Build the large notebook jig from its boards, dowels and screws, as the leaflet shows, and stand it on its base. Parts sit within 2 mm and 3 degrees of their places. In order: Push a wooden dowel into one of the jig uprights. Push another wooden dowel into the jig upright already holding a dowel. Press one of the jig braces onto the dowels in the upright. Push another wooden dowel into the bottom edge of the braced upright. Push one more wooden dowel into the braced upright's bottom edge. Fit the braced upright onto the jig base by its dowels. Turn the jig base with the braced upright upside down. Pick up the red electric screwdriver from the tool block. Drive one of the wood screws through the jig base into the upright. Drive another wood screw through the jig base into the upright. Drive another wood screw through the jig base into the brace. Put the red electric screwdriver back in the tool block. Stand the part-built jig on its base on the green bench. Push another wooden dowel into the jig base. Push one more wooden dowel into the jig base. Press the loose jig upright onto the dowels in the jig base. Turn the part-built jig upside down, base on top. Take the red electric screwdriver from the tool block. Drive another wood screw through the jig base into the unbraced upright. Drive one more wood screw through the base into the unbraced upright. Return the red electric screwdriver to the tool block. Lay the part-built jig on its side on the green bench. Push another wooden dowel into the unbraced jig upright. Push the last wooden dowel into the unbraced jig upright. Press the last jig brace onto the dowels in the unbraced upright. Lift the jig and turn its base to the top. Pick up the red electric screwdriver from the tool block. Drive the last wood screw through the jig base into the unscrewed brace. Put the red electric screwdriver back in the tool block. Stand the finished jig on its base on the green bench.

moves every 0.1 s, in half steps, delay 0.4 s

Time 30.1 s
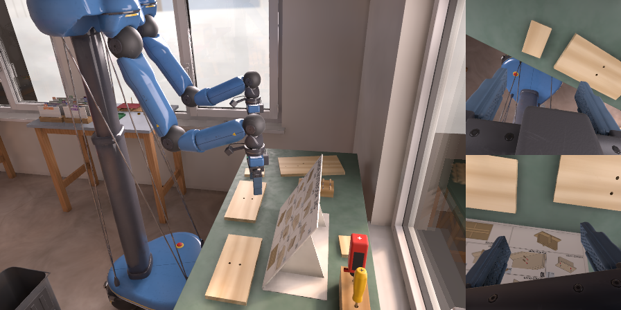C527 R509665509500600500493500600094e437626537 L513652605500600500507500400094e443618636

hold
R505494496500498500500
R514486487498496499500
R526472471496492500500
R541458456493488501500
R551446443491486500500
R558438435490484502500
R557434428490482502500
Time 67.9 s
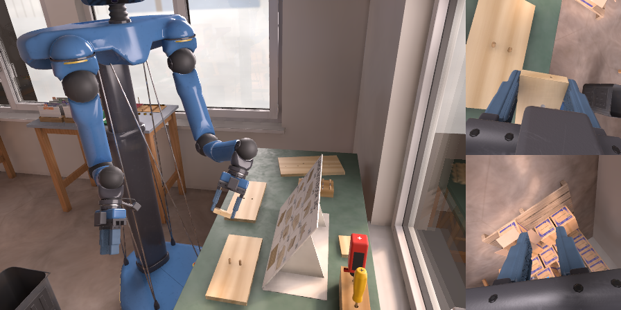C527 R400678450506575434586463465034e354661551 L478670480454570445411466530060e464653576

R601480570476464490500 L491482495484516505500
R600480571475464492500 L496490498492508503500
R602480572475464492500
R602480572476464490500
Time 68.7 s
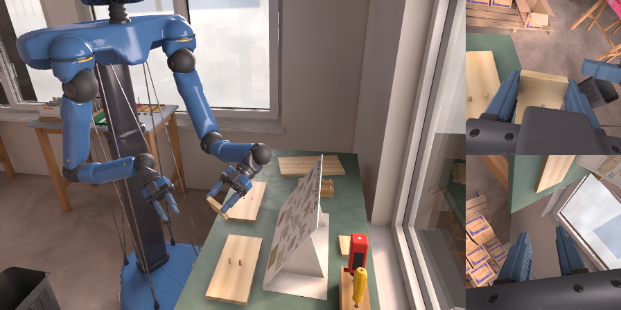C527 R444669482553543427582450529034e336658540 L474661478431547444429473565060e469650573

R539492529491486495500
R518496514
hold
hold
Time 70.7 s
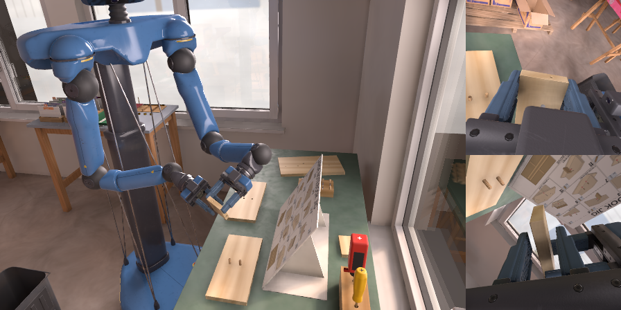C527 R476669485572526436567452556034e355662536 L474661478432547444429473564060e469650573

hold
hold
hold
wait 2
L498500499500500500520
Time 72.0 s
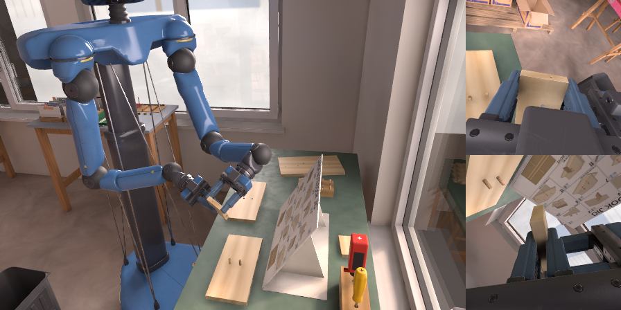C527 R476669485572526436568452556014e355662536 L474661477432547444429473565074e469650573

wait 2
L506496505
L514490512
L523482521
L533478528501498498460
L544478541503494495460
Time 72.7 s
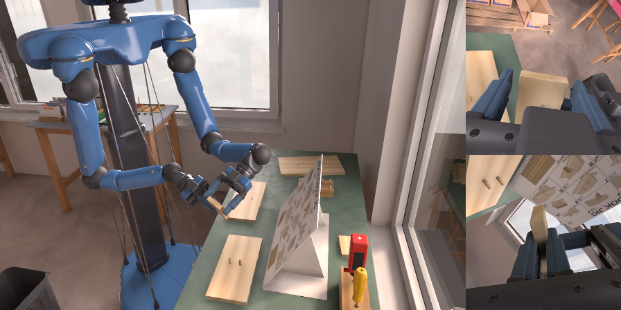C527 R476669485572526436567452556014e355662536 L474661478432547444429473564080e469650574

L553484550506490488460
R500500496505506498500 L560496562512482477500
R501504489513514497500 L566504572516474468460
R505506482522526496500 L573512582520468461460
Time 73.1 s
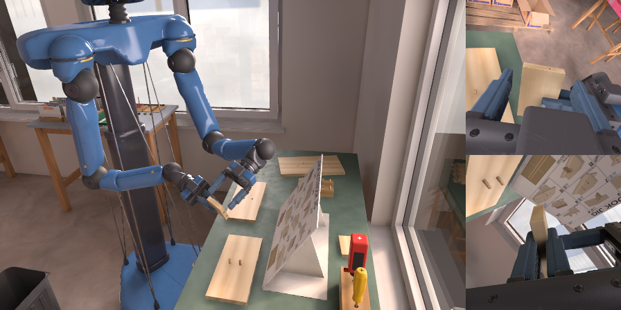C527 R476669485572526436567452556014e355662536 L481657483433548444427473563080e471650576

R508508475533538492500 L576518588524464458460
R510512471539546490500 L577518591525462456460
R509514469543550491500 L579516592525462455500
R508514471543552491500 L580516595525462455500
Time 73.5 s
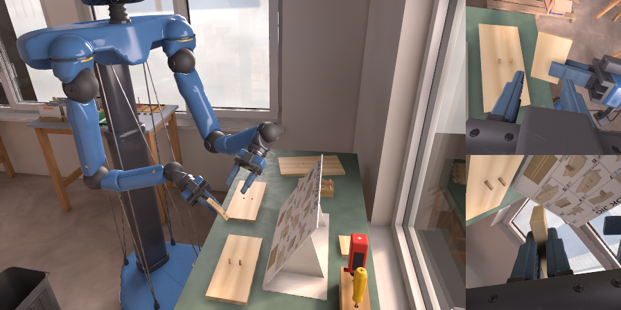C527 R476670483567530433571448547014e360663535 L495656498454565440414483548040e470654584

R508514471543552491500 L578514594524462454500
R509514473543550491500 L573510586522466457500
R509512473543550491500 L562508577521470463500
R510512476543552491500 L545506557515478474500
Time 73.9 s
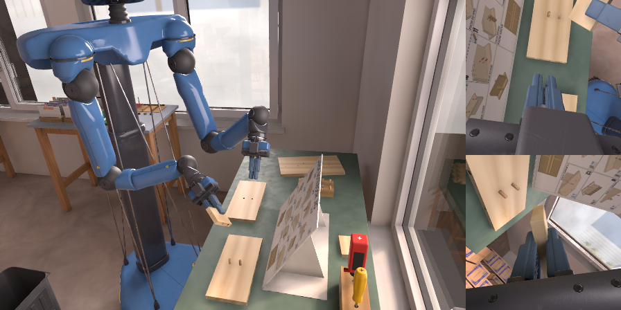C527 R479673476544548424575434502014e378662532 L512660518496585447402508520000e464658592

R510514476544550489500 L529504535511486483500
R512514477544550489500 L514502516505492491500
R514512478545550491500 L503500504502498496500
R513510480543550491500
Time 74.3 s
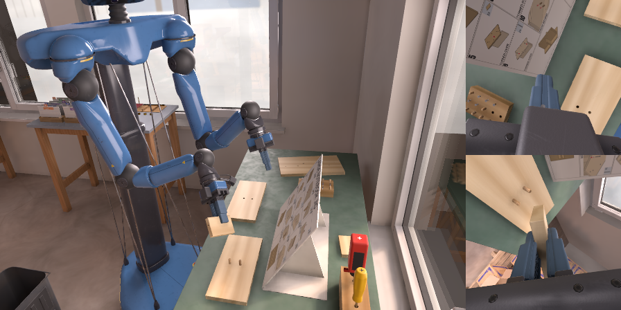C527 R481676470519570432561437452014e397657527 L526662537532587464406535499000e458660598

R514510480544550489500
R516508481544550489500
R516508481541550490500
R515514483536544491500
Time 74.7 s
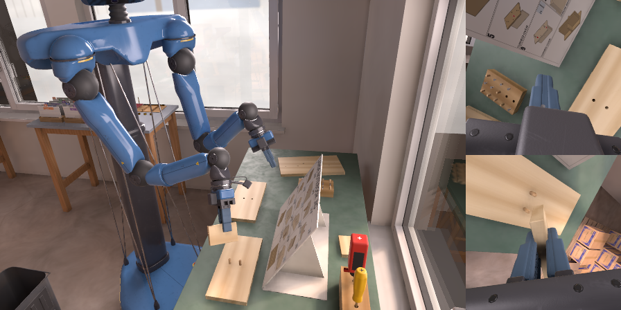C527 R484679465502589455530457415014e412648517 L529663540539586468408540496000e457661598

R511520488530536493500
R508526493519522494500
R505528496509512496500
R501522498
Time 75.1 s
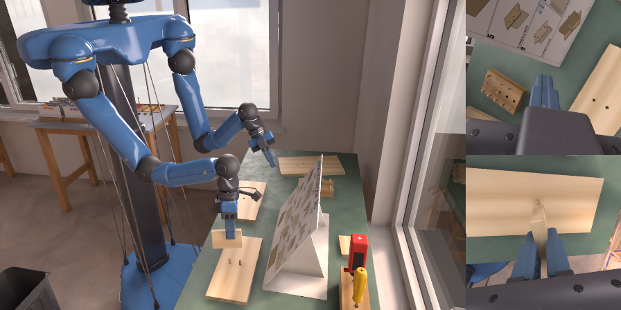C527 R487682461498599487492486401014e420639505 L529663540539587468408540496000e457661598

R500516500
hold
hold
hold
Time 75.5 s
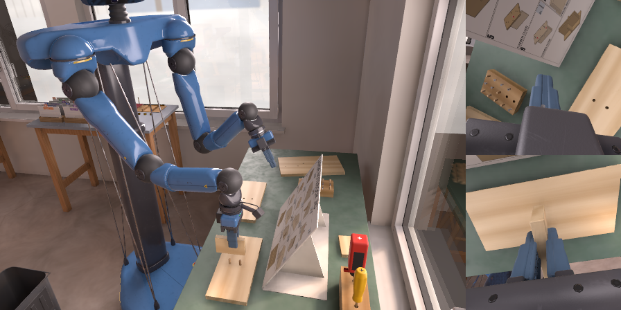C527 R489688460500600500476500403014e420637501 L529663540539587468408540496000e457661598

hold
hold
hold
hold
R500500500
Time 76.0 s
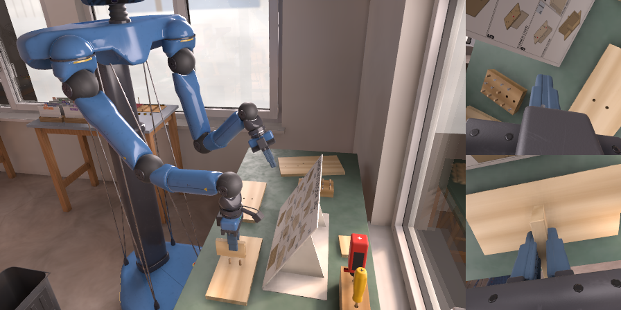C527 R489689460501600500476500403014e420637501 L529663540539587468408540496000e457661598

R500504500
R499508502
R499510502
R500510500502500501500
R500510500
R500510500 L500500500
R500510500
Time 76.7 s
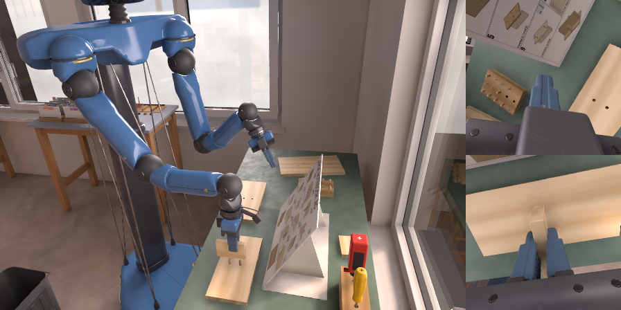C527 R489691460500600500476500403014e420637501 L529663540539587468408540496000e457661598

R500510500
R500510500
R499510502
R499514502
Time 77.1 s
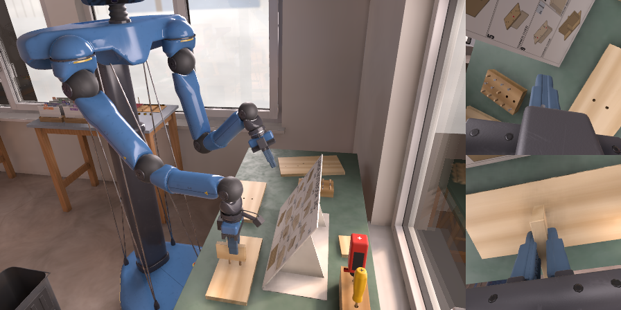C527 R489694460500600500476500403014e421636501 L529663540539587468408540496000e457661598

R501500498500500500500
R500500500
hold
hold
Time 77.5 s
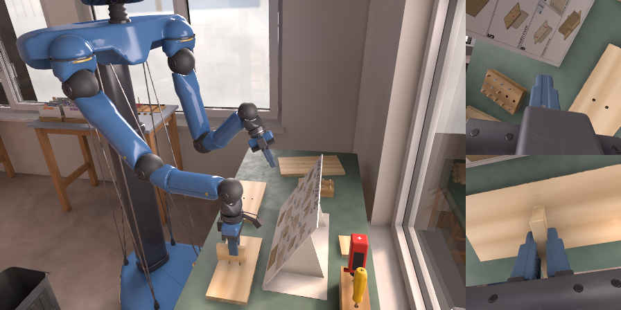C527 R489695460500600500476500403014e421636501 L529663540539586468408540496000e457660598

hold
hold
hold
R499504502
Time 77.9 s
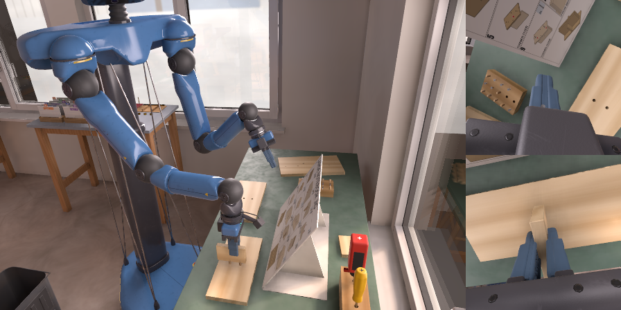C527 R489695460500600500476500403014e421637501 L529663540539587468408540496000e457661598

R499508502
R499516502
R499524502
R499530502
R499536502
R499542502
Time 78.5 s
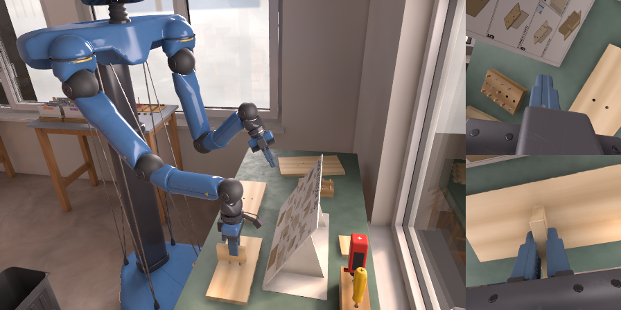C527 R489695460500600499476499403014e421636501 L529662540539586468408540496000e457660598

R499546502
R499546502
hold
hold
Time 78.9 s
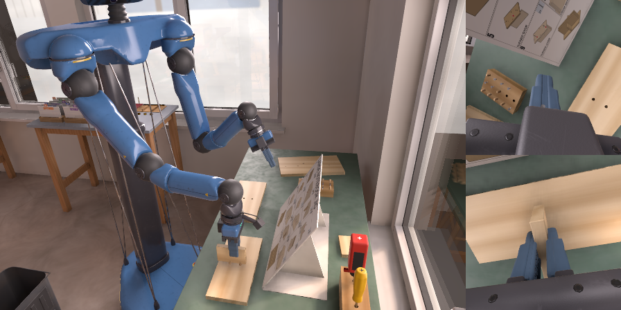C527 R489696460500600499476499403014e421636501 L528662540539586468409540496000e457660598

R499530502
R499518502
R499508502
R498500504502500501514
hold
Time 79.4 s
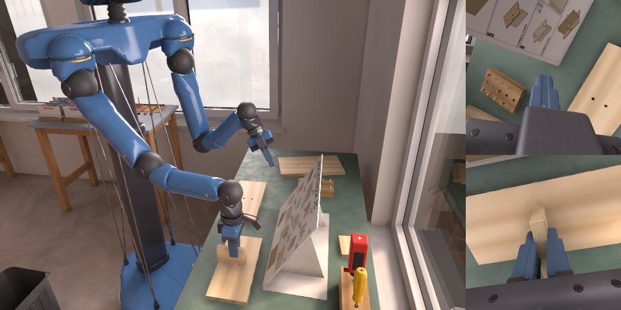C527 R489697460501600499476499403014e421636501 L528662540539586468409540496000e457661598

hold
hold
hold
R501498498
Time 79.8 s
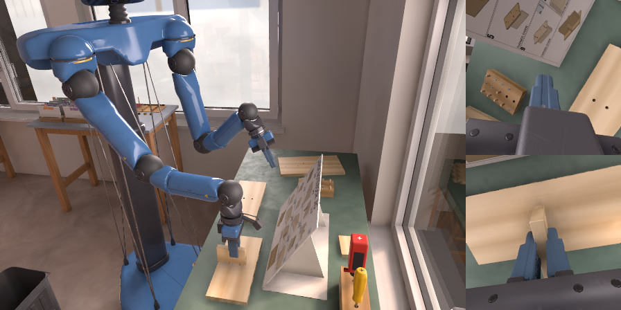C527 R489696460501600499476500403014e420637501 L529663540539587469408540496000e457661598

hold
hold
hold
R500492500
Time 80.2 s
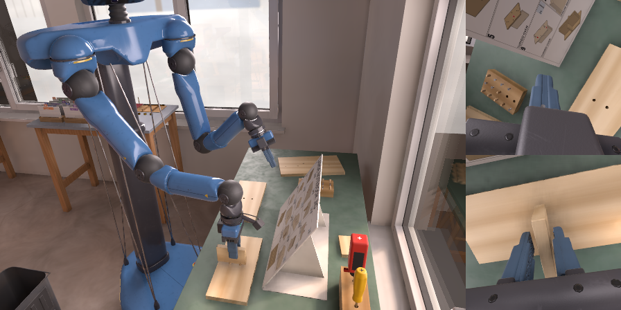C527 R489697460500600500476500403028e420637501 L529663540539587468408540496000e457661598

R500482500
R499470502500496500500
R497462501497490501472
R494464499491478504500
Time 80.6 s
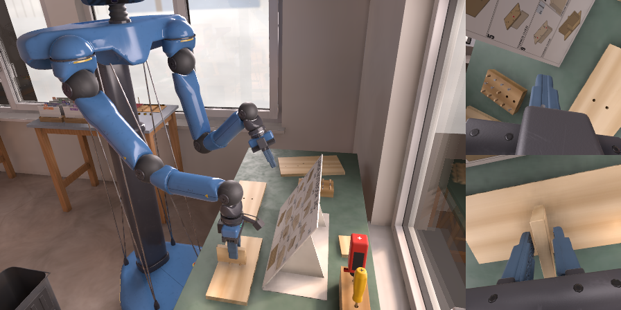C527 R489696460500600500476500403028e420637501 L529663540539587468408540496000e457661598

R491474500487466507500
R489484499485454508500
R487492498479444510500
R486496497477438511500
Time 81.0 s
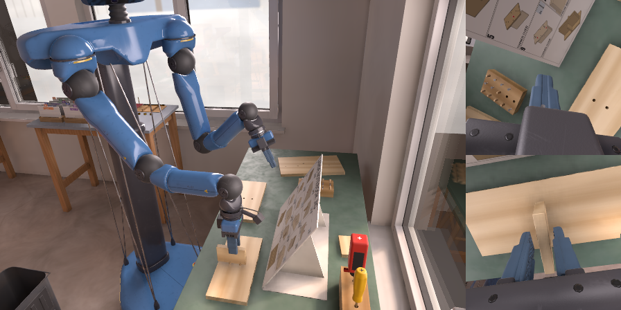C527 R489689460500600498482498402027e420637502 L529663540539587468408540496000e457661598

R487496498477438511500
R488496496479438510500
R490496497479438510500 L499500497
R489496499477438511500 L496502487499502502500
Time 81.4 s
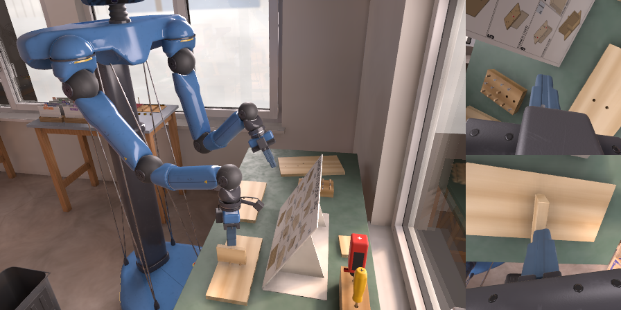C527 R486686459497599483520484403000e418642507 L529663540539587468408540496000e457661598

R489496499477438511500 L488506471497506505500
R492496498478438511500 L478512446494510508500
R494496499478438511500 L472518423492514512500
R491496500479438510500 L465522406490516515500
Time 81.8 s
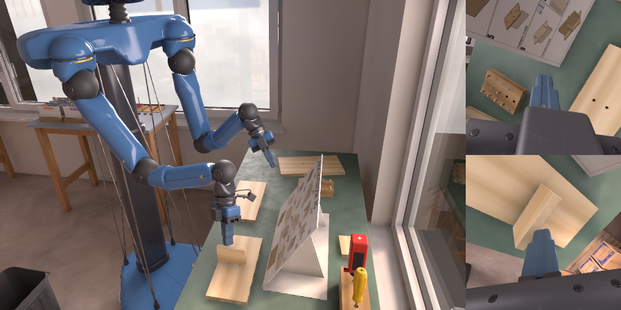C527 R484685459502594466564473428000e411648513 L529663539539587468408540497000e457660598

R491494500478438509500 L461524397489518517500
R493494501477438511500 L461524392488520519500
R494496504477438511500 L460522394488520519500
R494496504479438510500 L460522394486520518500
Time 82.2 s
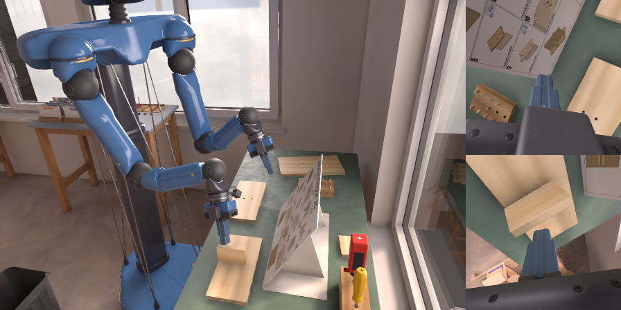C527 R482684459514588454591470471000e402654518 L524666525529587461406533503000e459659593

R494496504479438510500 L460522394486520518500
R493494505477438511500 L460522394488520519500
R493496505477438511500 L460522394489520517500
R495498504479442510500 L460522394487520516500
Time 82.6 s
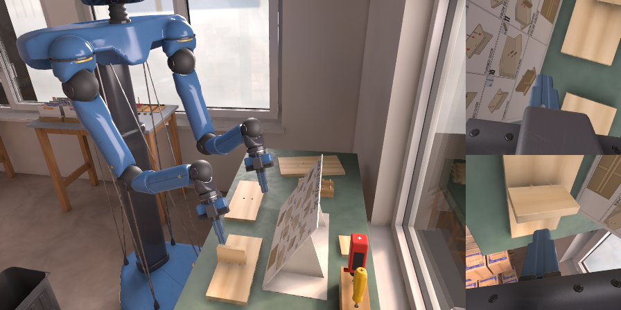C527 R480683459531581450595477521000e392658522 L515672502511587451403520515000e463656584

R497500505482450509500 L461522397486518518500
R503506504486464506500 L462520407489516517500
R511512501492476503500 L464520421491514513500
R516516499496488503500 L469520446491512509500
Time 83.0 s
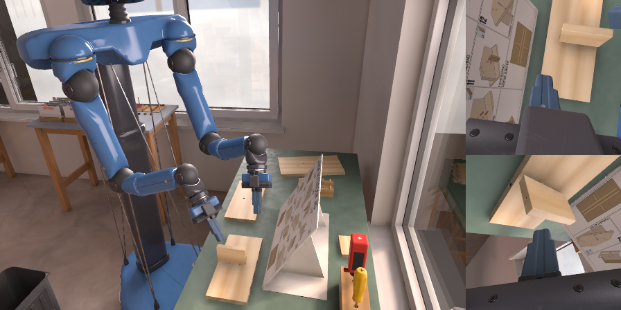C527 R479682460548576456575491565000e383661524 L507677478491582444405509528000e468649572

R516514499 L475520469
R513510500 L480518487497502501500
R507508499 L482514500
L487510504
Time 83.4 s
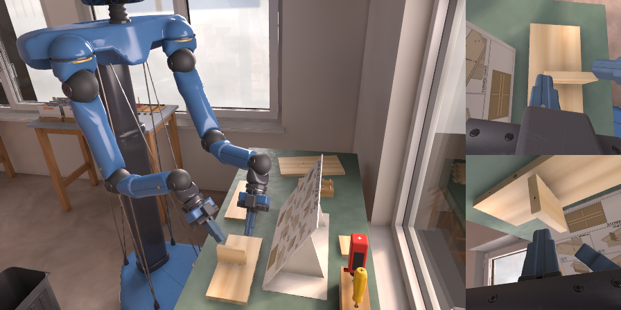C527 R480684460555574462557500582000e383661524 L498682459475576440408501539000e471642562

R500500500 L493506501
L496502498
hold
hold
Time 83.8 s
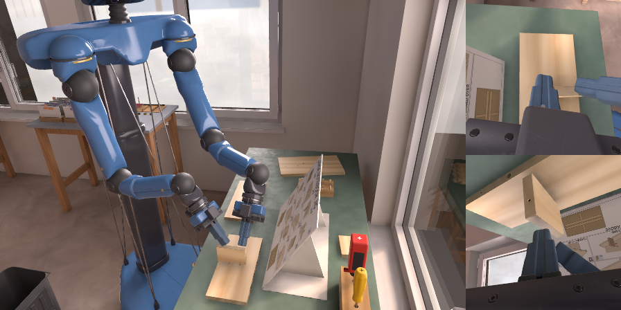C527 R483686460555574462556501583000e384660523 L494686456473574439409500541000e470642561

L499500502
hold
R499502502 L500502500
R499506502 L500506500
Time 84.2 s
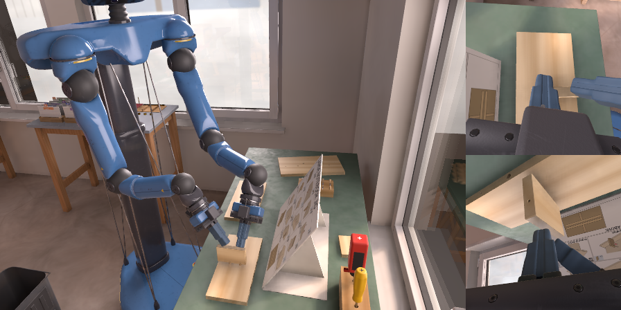C527 R483686460555574462556501583000e384660523 L493686456473574439409500541000e469642561

R500512500501500498500 L500510500501500503500
R500514500 L501514503
R500512500 L501512503
R500516500 L501516503
hold
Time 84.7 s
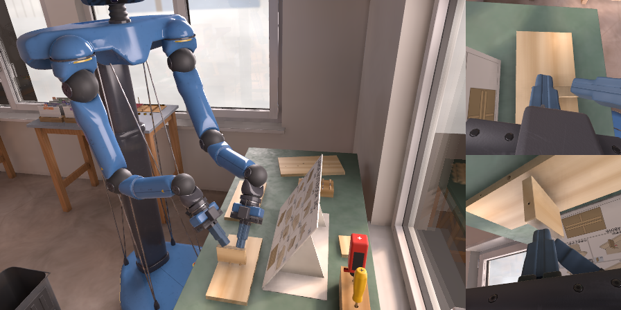C527 R483688460555574462557500582000e383661523 L493688456472574439409500541000e470642561

hold
R500518500 L502520501
R500524500 L502524501
R500530500 L502530501
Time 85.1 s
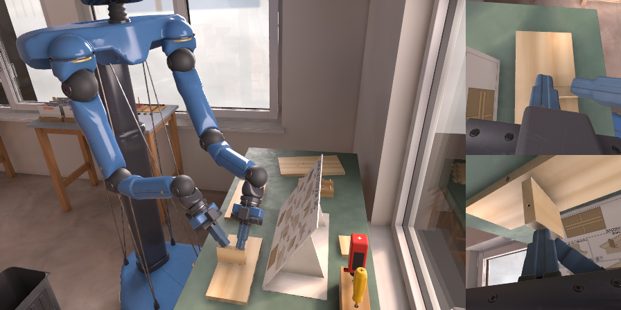C527 R483688460556573461557500582000e383660523 L493688456472573438409500541000e470642561

R500536500 L502536501
R500542500 L502542501
R500544500 L502546501
R500546500 L502548501
R502548501 L502550501
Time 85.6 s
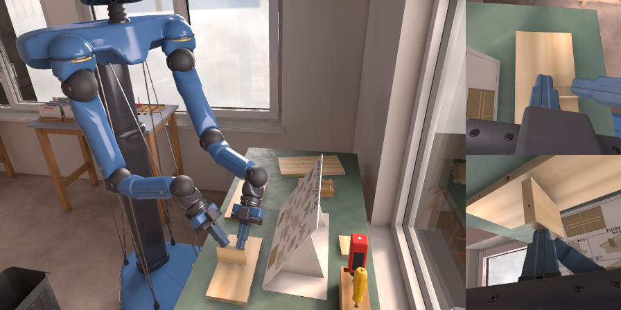C527 R483688460557572461557500582000e383661524 L493688456472573437409501541000e470642561

R502550501 L502552501
R500550500507498508500 L502552501
R500552500 L502554501
R500554500 L502556501
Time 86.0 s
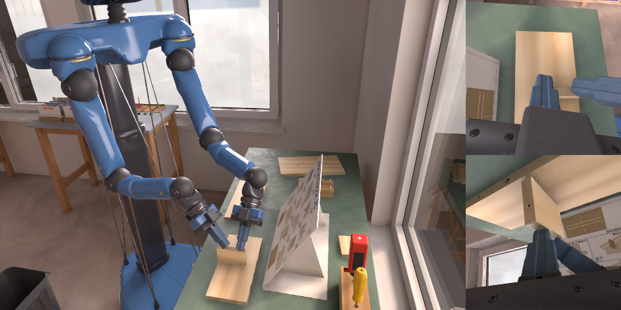C527 R483689460558571460557500582000e382661524 L493689456472572436409501541000e470641561

R500554500 L502556501
hold
hold
R502554501 L502556501
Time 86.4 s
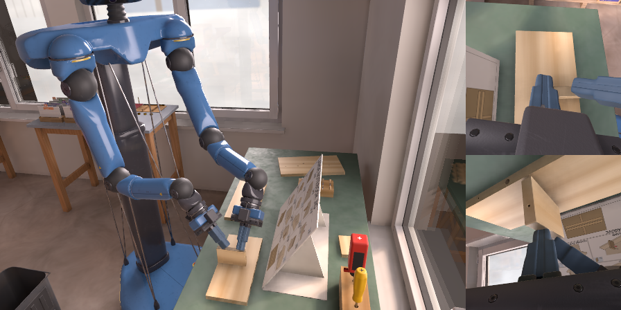C527 R483690460558570460556501583000e382661524 L493690456472572436409501541000e471641561

R502556501 L502558501
L502560501
R500558500
hold
L502560501
R502558501
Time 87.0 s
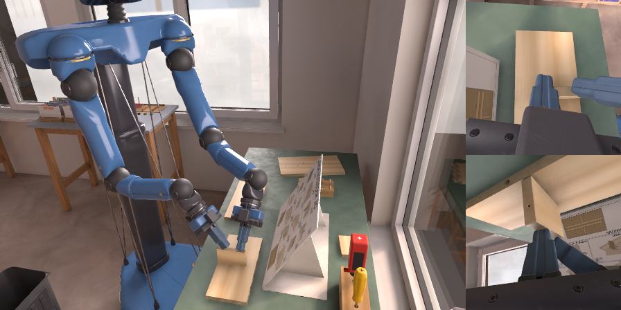C527 R483690460559570459556501583000e382661524 L493690456472572436409501541000e471641561

R501558498
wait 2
R499534497 L502536501
R496510498 L504512502
R489490499 L511494501
R481468502 L519472498
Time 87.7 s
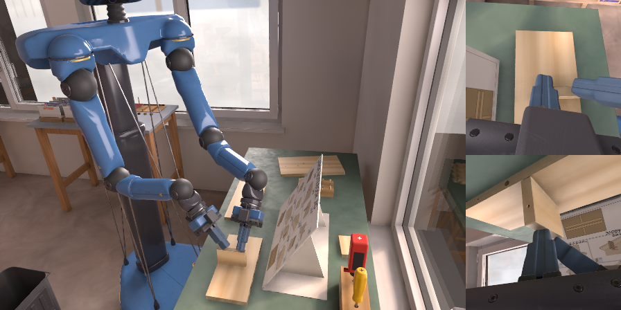C527 R483690461559570459556501583000e382661524 L493690456472571436409501541000e471641561

R479440505 L519436498
R478430507 L514414503
R487442503 L511408501
R496462498 L505410498
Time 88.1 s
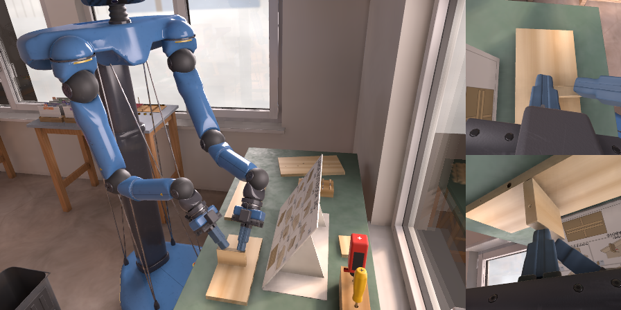C527 R481689460556574462556500583000e382661524 L495689456472574439409499541000e471642561

R502484496 L501434498
R501498498 L501458498500502500500
L500480500
hold
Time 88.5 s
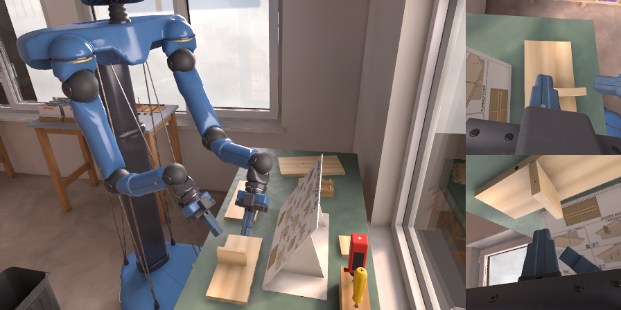C527 R478675461556574462556500583000e383661523 L498670456472574439409500541000e473639559

hold
hold
hold
hold
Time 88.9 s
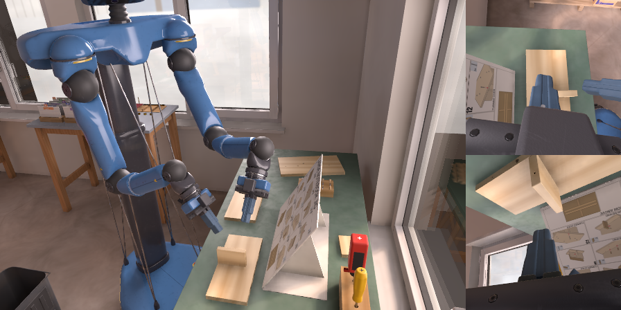C527 R478674461556574463556500583000e383661523 L498662456472574439409500541000e474637558

R500502500 L498502499
R500502500
R500502500
L500502500
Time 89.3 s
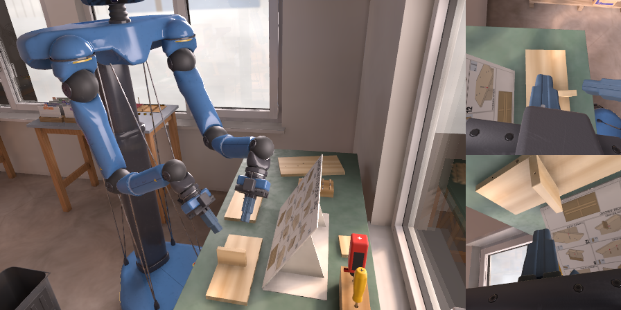C527 R478674461556574462556500583000e383661523 L498662456472574439409500541000e474637558

hold
hold
B502500500
B506501500
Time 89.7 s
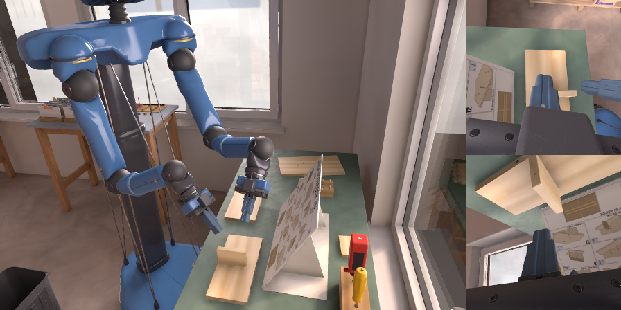C527 R478674461556574462556500583000e383661523 L498662456472574439409500541000e474637558

B512501501
L503502499 B519502501
B524502501
B528503501
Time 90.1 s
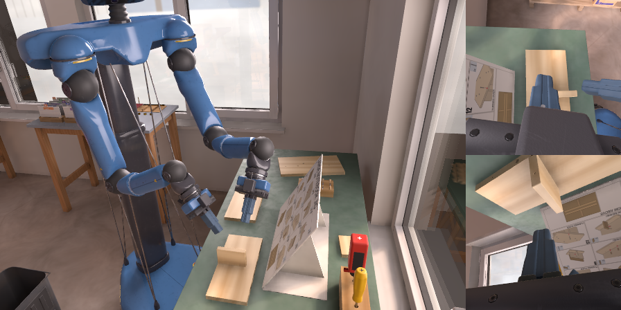C527 R478674460556574462556500583000e384661522 L498662455472574439409500541000e475637557

B530503502
B530503502
B529503501
B526502501
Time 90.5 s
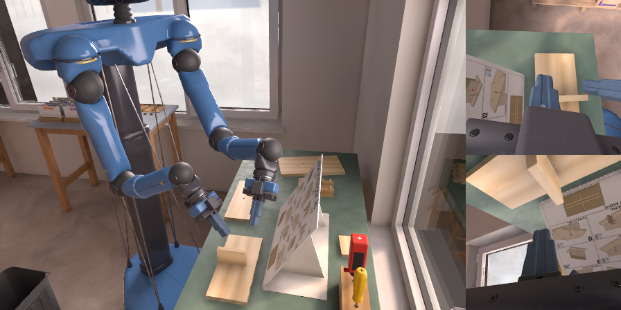C527 R487674454556574463556500583000e392661516 L507662449472574439409500541000e483638551

B522502501
B517502501
B512501501
hold
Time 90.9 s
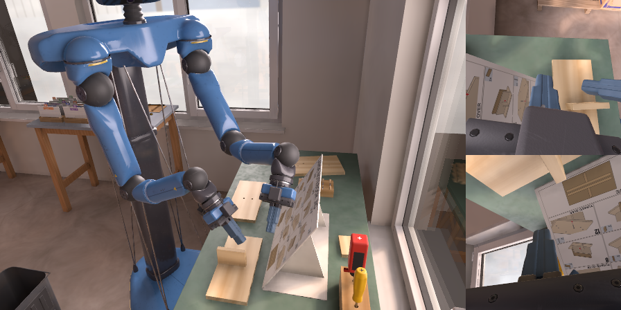C527 R498674446556574463555500583000e402661508 L518662441472574439409499541000e493637543

hold
hold
hold
hold
